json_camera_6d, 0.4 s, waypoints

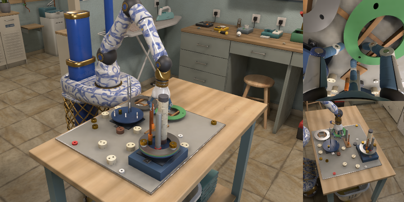R 37 62 1404, -7 90 43, 83 29 -47, 50, tips 0 -33 146, 29 16 146, -29 16 147. Base. Camera 1538, 1 -90 -45
{"arm": {"position": [0.037, 0.062, 1.404], "rotation": [0.548, -0.322, 0.772, 0.834, 0.286, -0.472], "gripper": 0.050, "thumb": [0.000, -0.033, 0.146], "index": [0.029, 0.016, 0.146], "middle": [-0.029, 0.016, 0.147]}, "base": [0.000, 0.000, 0.000]}

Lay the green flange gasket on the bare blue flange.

{"arm": {"position": [0.038, 0.065, 1.405], "rotation": [0.548, -0.322, 0.772, 0.834, 0.286, -0.472], "gripper": 0.050, "thumb": [0.000, -0.033, 0.146], "index": [0.029, 0.016, 0.147], "middle": [-0.029, 0.016, 0.147]}, "base": [0.000, 0.000, 0.000]}
